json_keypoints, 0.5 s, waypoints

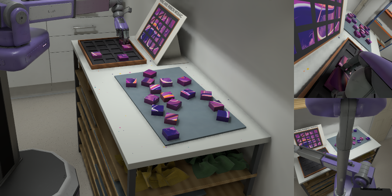R 424 579 47, 0 0 -100, 56 -83 0, 45, tips 16 17 122, 23 78 123, 6 76 123, -8 29 64, -17 31 56. Base. Camera 916 -1380 827, -15 85 -50, 98 20 5
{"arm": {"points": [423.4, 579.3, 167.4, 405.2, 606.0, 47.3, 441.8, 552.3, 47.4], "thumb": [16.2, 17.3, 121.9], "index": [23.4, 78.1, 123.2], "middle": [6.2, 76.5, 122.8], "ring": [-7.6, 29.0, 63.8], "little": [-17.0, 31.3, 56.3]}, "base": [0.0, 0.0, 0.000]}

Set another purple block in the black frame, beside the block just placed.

{"arm": {"points": [422.5, 579.0, 157.7, 408.4, 599.9, 37.7, 437.0, 557.9, 37.8], "thumb": [15.5, 37.0, 116.6], "index": [22.4, 72.0, 122.4], "middle": [5.9, 61.8, 118.8], "ring": [-7.8, 29.2, 62.8], "little": [-16.6, 31.4, 57.0]}, "base": [-0.1, 0.5, -0.001]}
